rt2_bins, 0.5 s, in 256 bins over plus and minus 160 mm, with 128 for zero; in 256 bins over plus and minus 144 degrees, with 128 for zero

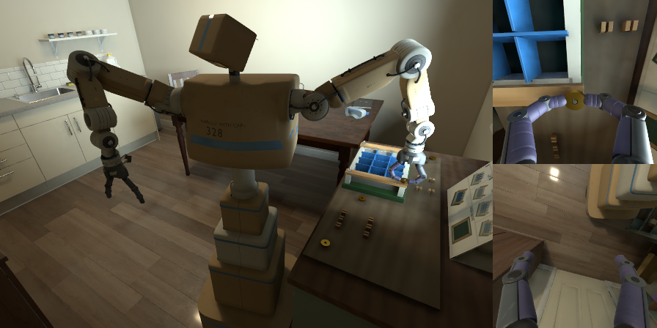R 295 -367 148, 0 0 -100, 0 100 0, 126, tips 0 -74 146, 0 74 147. L -96 637 97, -1 0 -100, 26 97 -1, 22, tips 0 20 129, 0 -19 130. Base. Camera 910 327 713, -82 -28 -49, -29 96 -6

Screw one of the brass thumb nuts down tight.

0 128 128 128 128 128 128 0 128 128 128 128 128 128 128 128 128 128 128 108 241 128 128 128 128 128 128 128 128 128
